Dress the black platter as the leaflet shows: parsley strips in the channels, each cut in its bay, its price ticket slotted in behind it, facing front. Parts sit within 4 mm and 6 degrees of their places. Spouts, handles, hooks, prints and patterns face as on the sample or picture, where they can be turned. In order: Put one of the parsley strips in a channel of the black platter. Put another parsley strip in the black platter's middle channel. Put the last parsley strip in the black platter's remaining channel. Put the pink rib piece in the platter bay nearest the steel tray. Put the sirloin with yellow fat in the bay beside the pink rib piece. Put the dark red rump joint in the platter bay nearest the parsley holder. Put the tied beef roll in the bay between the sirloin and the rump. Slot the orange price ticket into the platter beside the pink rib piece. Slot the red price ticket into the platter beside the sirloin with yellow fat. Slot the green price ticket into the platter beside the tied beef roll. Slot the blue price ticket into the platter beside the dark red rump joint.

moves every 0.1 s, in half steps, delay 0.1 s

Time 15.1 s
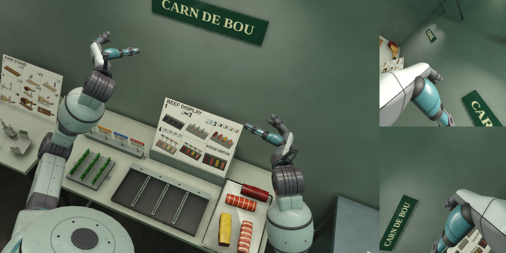C548 R583701444442505581579526555119t521486652i530630654m506630655e608790326 L452676511558510581581497442119t521514652i530370654m506370654e388771456

R503534497503488482500 L492532498499512518500t500491501i500509501m500510500
R506546493505484474500 L489542493498518524500t500490500i500510500m500510500
R506556493506482469500 L486552492497520528500t500490500i500510500m500510500e430526477
R505560495508480469500 L486554492498522531500t500490500i500510500m500510500
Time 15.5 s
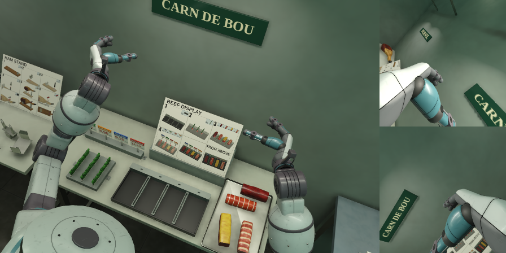C548 R584710444436513576577513563119t521486652i530630654m506630655e608795318 L451683510564519575575508434100t522502653i530383655m506382654e378776453

R505560497506480469500 L487556494497522532500t500489500i500510500m500511500
R505562497506480469500 L486558496496522532500t500489500i500510500m500511500
R507560496507480467500 L489556495496524530500t500489500i500510500m500511500
R505562495507480467500 L489556495496524530500t500489500i500511500m500511500e430510469
